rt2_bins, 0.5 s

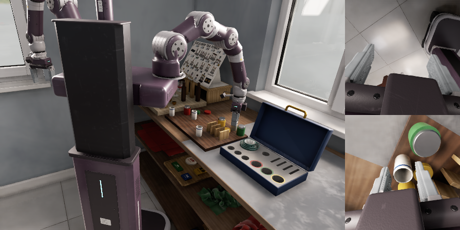R 393 -487 68, 0 0 -100, -98 21 0, 44. L 204 516 258, 0 0 -100, 0 -100 0, 94. Base. Camera -825 -400 645, 89 19 -42, 22 -97 3

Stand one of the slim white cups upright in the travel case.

0 128 128 127 128 128 128 136 128 128 128 128 128 128 0 128 128 128
